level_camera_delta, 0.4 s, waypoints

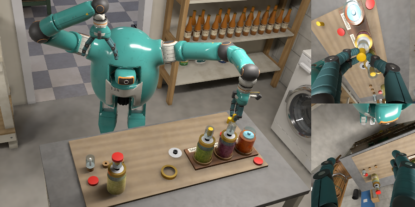R -163 862 1391, 0 100 0, 100 0 2, 126, tips 0 -75 146, 12 74 147, -12 74 147. L 458 992 1187, -1 100 0, -2 0 -100, 12, tips 0 14 146, 12 -16 147, -12 -15 147. Base. Camera 1259, 7 63 78, 99 -10 0

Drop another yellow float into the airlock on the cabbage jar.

R500500500 L500515496502500498488t500497499i500503499m500503499 B500500500
